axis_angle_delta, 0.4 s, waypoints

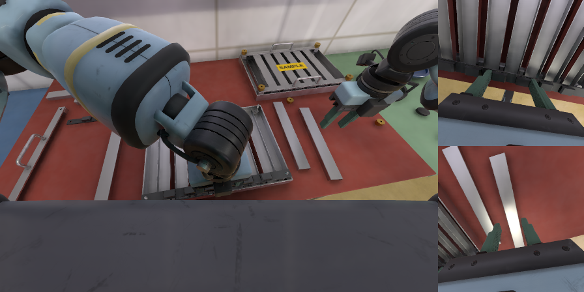R 452 -327 92, 0 0 -100, 4 -100 0, 43. L 289 -1 55, 0 0 -100, 18 -98 0, 79. Base. Head 0 60. Camera 189 0 419, 50 0 -87, 0 -100 0

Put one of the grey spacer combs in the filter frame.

left position: 0.0 0.0 -0.8; rotation: -0.04 -0.76 -0.65 0.8; gripper: 7.1
base: 0.0 0.0 0.0
head: -0.1 -0.1
